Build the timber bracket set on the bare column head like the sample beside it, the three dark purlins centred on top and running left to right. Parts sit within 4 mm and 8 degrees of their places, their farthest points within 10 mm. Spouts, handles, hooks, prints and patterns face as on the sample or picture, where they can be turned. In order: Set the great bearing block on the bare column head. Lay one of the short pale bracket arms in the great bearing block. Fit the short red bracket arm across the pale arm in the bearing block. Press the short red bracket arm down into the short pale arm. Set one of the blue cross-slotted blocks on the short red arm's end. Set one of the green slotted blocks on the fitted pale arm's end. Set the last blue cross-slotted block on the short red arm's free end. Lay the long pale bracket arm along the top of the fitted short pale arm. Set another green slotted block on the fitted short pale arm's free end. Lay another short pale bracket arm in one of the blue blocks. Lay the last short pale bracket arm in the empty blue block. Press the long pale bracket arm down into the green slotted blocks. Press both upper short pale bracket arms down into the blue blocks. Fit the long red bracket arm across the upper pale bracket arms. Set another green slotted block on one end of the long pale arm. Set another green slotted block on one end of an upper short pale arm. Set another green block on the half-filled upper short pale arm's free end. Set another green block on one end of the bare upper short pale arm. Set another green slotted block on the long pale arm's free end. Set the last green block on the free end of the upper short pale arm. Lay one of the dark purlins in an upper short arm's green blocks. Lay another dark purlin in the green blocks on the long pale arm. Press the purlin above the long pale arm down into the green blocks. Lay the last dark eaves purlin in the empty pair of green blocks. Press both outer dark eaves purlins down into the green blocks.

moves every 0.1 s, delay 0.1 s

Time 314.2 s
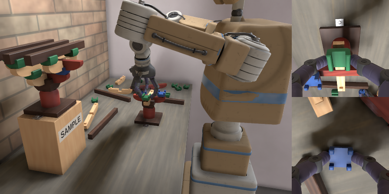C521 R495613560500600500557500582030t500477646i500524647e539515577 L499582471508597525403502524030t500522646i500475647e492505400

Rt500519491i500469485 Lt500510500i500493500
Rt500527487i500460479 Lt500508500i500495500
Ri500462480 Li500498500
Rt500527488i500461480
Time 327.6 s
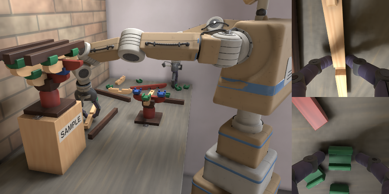C521 R546613597500600501533499595045t500469646i500530646e596523572 L436611481501597526400500501016t500515647i500482647e489527443

Rt500507500i500495501 L503497499t500484492i500525488
Rt500513500i500489501 L503493499t500475485i500538478
Rt500513499i500488500 L504487500t500473484i500539476
Rt500506500i500494500 L510482503i500539476
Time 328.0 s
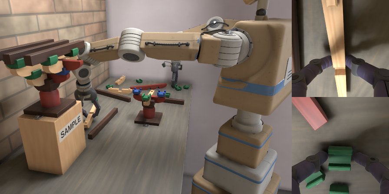C521 R546613597500600501533499595034t500475646i500526647e596523572 L436610481501597526400500501012t500512646i500484646e488526443

Rt500506498i500490497 L517478508500501500500
Rt500517493i500474489 L526473514500503500500
R502498499t500527487i500461479 L534469519500506500500
R502494499t500529485i500458476 L538469521500509500500
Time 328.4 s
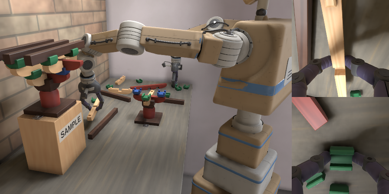C521 R546613597500600501533499595028t500479646i500524647e596523572 L441602484501597526400500503012t500512645i500484646e488519437

R503490499i500458477 L539470522500511500500
R504483499500502500500 L538472522500512499500
R504477498500504500500t500528486 L538472522500514499500
R506474496500508500500 L538472522500515499500
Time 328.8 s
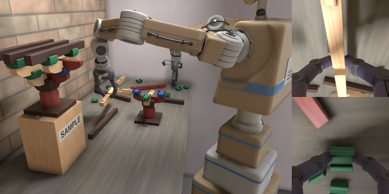C521 R546609597500600501533499594026t500480646i500523647e596520572 L457589493504597526402499518012t500512645i500484646e489510434

R509475494499511500500 L537472522500515500500
R510478491499513500500 L538473523500515500500
R511482491500513500500 L538473523500514499500
R512485490500513499500 L538474522500513499500e511480520
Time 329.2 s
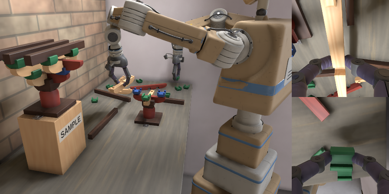C521 R548599594500600500547500588026t500480646i500523647e600511575 L472578503509597524408499539012t500512645i500484646e491504438

R513487488500513499500e508495508 L539473523500513499500e514477521
R515488486499513500500 L539472523500511499500e514481522
R517489485499513500500 L538473523500509500500e515483522
R517490485500511500500 L535476520500507500500e515483520
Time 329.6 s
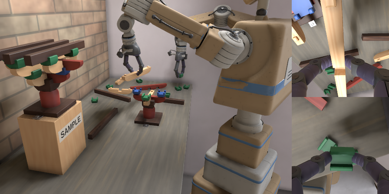C521 R553594590500600500563500578026t500480646i500523647e605507579 L488567512514597522416500555012t500512645i500484646e497495445

R516491485500508500500 L530479517500505500500e514486517
R513494488500505500500 L521485512e509493513
R509496491 L514490507e506496509
R505497494 L507495503
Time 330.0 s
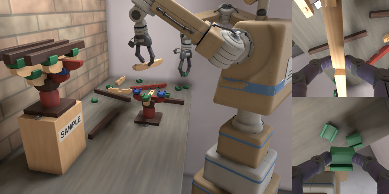C521 R559591584499600501572500569026t500480646i500523647e611504584 L500559520515597520420500561012t500512645i500484646e502489451

R503498497499500499500
R502499499
hold
hold
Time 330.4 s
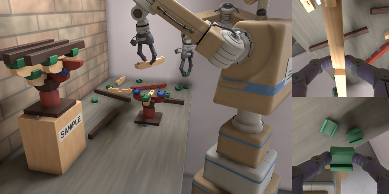C521 R560591583500600500572500569026t500480646i500523647e611504584 L501558521515597520420500561012t500512645i500484646e503488452

hold
R500499499 L501499499
L500499499
hold
R501499500
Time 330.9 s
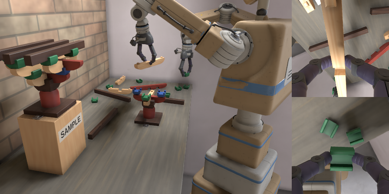C521 R559591583500600500572500569026t500480646i500523647e611504584 L501558521516597521420500561012t500512645i500484646e503488451

hold
hold
B500500502
B501499508
B503497518
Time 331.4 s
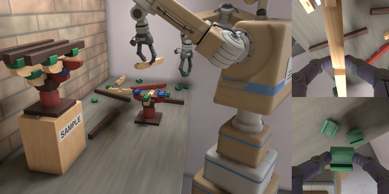C521 R559591583500600500572500569026t500480646i500523647e611504584 L501558520515597521420500560012t500512645i500484646e503488451

B505495528
B507494537
B508493545
B509492553
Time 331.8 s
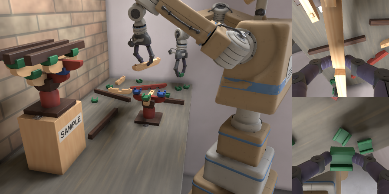C521 R549591581500600500565500576026t500480646i500523647e602504586 L497558513513597522415500553012t500512645i500484646e505488446

Lt500475486i500540475 B511491561
B512490567
B513489571
B514489578
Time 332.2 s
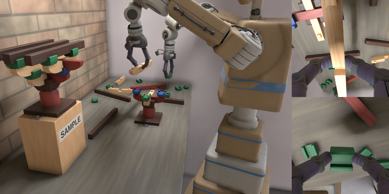C521 R530591573500600500551500586026t500480646i500523647e582504588 L491558497509597524407500536012t500512645i500484646e510488433

B514489581
B514488582
B515488582
B515488584
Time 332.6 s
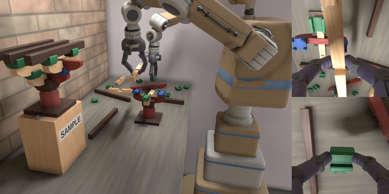C521 R507591558501600500529500596026t500480646i500523647e556504585 L488558475503597526401500513012t500512645i500484646e522488418

B515488581
B514488580
B513489576
B513489572
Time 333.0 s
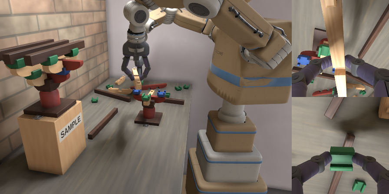C521 R489591538501600500505500600026t500480646i500523647e529504576 L490558453497597526401500489012t500512645i500484646e536488405

L502499500 B512490567
B511491560
B509492552
B507493543
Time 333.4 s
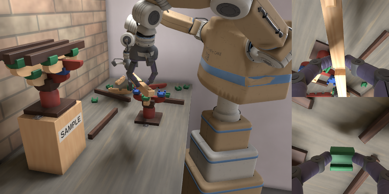C521 R478591520500600500486500599026t500480646i500523647e510504564 L495558436492597525404500471012t500512645i500484646e551488398

B506495534
B505496526
B503498516
B501499507
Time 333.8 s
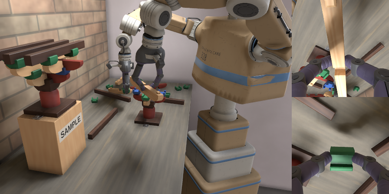C521 R474591510500600500477500597026t500480646i500523647e500504556 L499558428490597524408500462012t500512645i500484646e559488395

hold
hold
hold
hold
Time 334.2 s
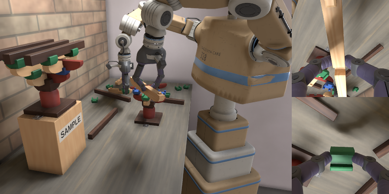C521 R474591509500600500476500597026t500480646i500523647e499504555 L499558428490597524408500461012t500512645i500484646e560488395

hold
R502492501
R502485501500501500500e505488497
R505474500500504500500e508481497
R509466498500507500500e511476497
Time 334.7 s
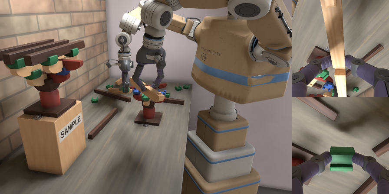C521 R474588509500600500477500597026t500480646i500523647e500502555 L499558428490597524408500461012t500512645i500484646e560488395

R517465495500511500500e513474497
R526467492500515500500e515474496
R535476489500517500500e511482497
R540487487500518500500e508488496
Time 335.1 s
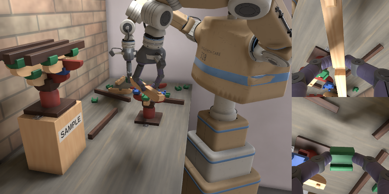C521 R481574507500600500492500600026t500480646i500523647e506490555 L499558428490597524408500461012t500512645i500484646e560488395

R543498486500518500500e506493492
R544506485500517499500e503500489
R538513488500512499500
R529516491500508499500
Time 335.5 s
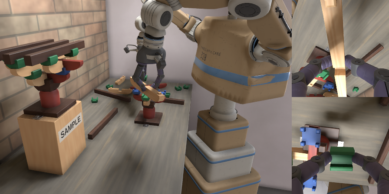C521 R498573501499600500517500599026t500480646i500523647e508487553 L499558428490597524408500461012t500512645i500484646e560488395

R516513496
R507509499
hold
R502500501
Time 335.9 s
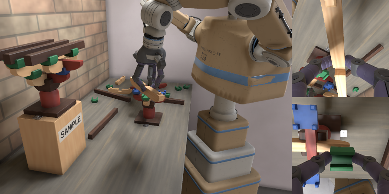C521 R506579498500600500524500597026t500480646i500523647e507490549 L499558428490597524408500461012t500512645i500484646e560488395

hold
R501499501
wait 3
R500499501
hold
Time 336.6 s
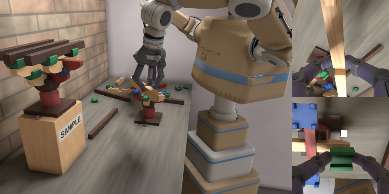C521 R506579498500600500524500597026t500480646i500523647e507490549 L499558428490597524408500461012t500512645i500484646e560488395

hold
hold
R501504501500501501500
R501509500501501501500
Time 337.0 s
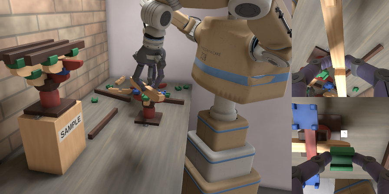C521 R506579498500600500524500597026t500480646i500523647e507490549 L499558428490597524408500461012t500512645i500484646e560488395

R501510500
R501507501
hold
R501500501
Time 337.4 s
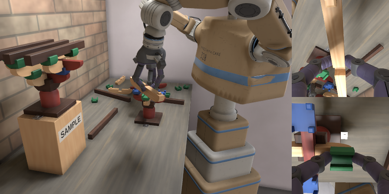C521 R506583498499600501525499597026t500480646i500523647e506493548 L499558428490597524408500461012t500512645i500484646e560488395

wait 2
Rt500521491i500466485
Rt500507498i500488497
Rt500499500i500501500
Rt500497500i500503500
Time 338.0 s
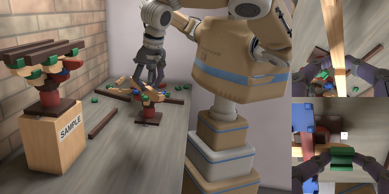C521 R506583498499600501525499597028t500479646i500524647e506493547 L499558428490597524408500461012t500512645i500484646e560488395

Rt500495500i500504500
Rt500490500i500507500
Ri500505500
Rt500495500i500502500
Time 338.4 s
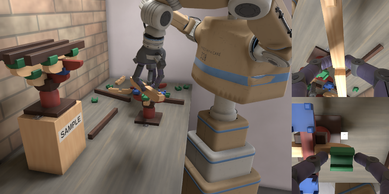C521 R506583497499600501525499597042t500471646i500530647e506493547 L499558428490597524408500461012t500512645i500484646e560488395

R501498502t500499500
R501493502
R501487501
R500481502 L501499505
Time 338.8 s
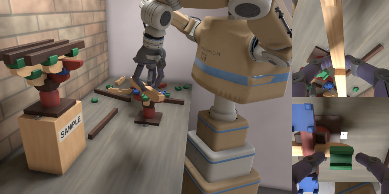C521 R506582498499600501525499597046t500469646i500531647e506492548 L499558428490597524408500461012t500512645i500484646e560488395

R497478506 L502499510
R490480516 L502500518500502500500t500475487i500541474
R482485527 L502501524500504500500
R476494536500499500500 L501502529500507500500
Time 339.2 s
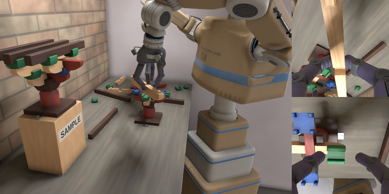C521 R503574502499600501525499597046t500469646i500531647e508488552 L500559433490597524407500463012t500512645i500484646e559489396

R473502541 L501502532500510500500
R472508543500499500500 L502502532500511500500
R473510541500498500500e496506531 L502502529500512500500
R474511540500498500500 L502502527501512500500
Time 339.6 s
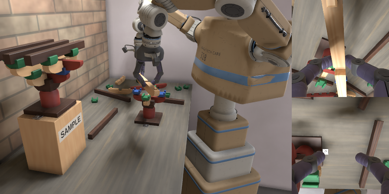C521 R491576519500600501523499597046t500469646i500531647e505489567 L500560445494597525403500476012t500512646i500484646e555489402

R473512540500498500500 L502502525501512500500
R473514539500498500500 L502503524500512501500
R473515539500498501500 L502503524500513501500
R474516539500498501500 L502503524501513500500
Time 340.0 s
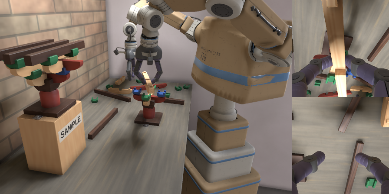C521 R479582536501600500520500598046t500469646i500531647e504493579 L500562456498597525400500494012t500512646i500484646e551489409

R474517539 L502503525501512500500
R474517537500498501500 L502504526500512500500
R474518537 L503505528500512500500
R475520537e494521509 L503508529500511500500
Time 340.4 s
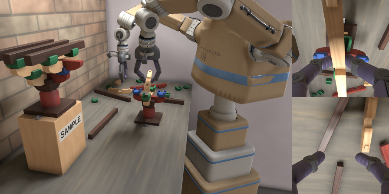C521 R467589552500600499517501598046t500469646i500531647e504498588 L500564468504597525401500513012t500512646i500484646e548490419

R476521535501499501500e493525507 L502510528500509500500
R481520529e494523504 L502511522501506501500
R486518521e495519501 L502510514
R493511511e496515500 L502506506
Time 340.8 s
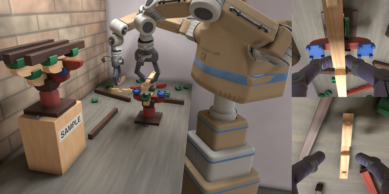C521 R458599567500600500516500599046t500469646i500531647e502507592 L501569478506597525403500524012t500512646i500484646e545492428

R498506504 L502504502500500500500
R501502500 L502502500
hold
hold
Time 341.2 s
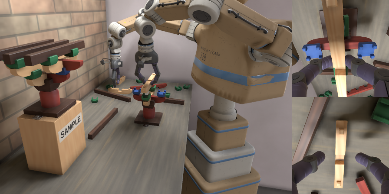C521 R456602569500600500516500599046t500469646i500531647e501511593 L501571480506597525403500524012t500512646i500484646e544494429

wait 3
R502497498 L503499498
L503499497
hold
R502498499
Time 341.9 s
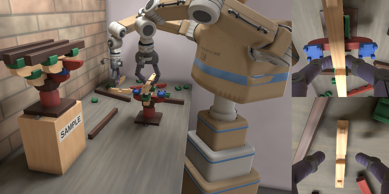C521 R456602568500600500516500599046t500469646i500531647e501511593 L501571479506597525403500524012t500512646i500484646e544494429

hold
R502499499t500503500i500495499
R502504500t500505500i500494499 L501503500501501499500
R503510501500500499500t500505500i500494500 L500508502502503498500
R503515502t500505500i500495500 L500511502502503498500
